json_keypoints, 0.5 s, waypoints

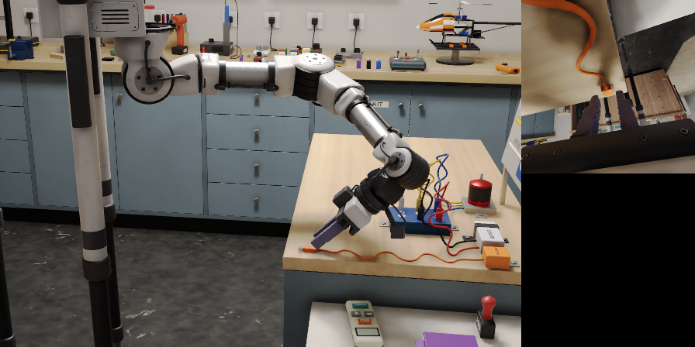R 559 -279 30, -65 28 -71, -39 -92 -1, 26. Camera 235 -1492 582, 16 94 -32, 99 -17 1
{"arm": {"points": [636.3, -313.0, 115.6, 567.5, -258.5, 30.7, 549.9, -300.5, 30.2]}}

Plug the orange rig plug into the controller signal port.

{"arm": {"points": [626.9, -307.5, 98.9, 557.8, -253.5, 13.9, 540.4, -295.6, 13.4]}}
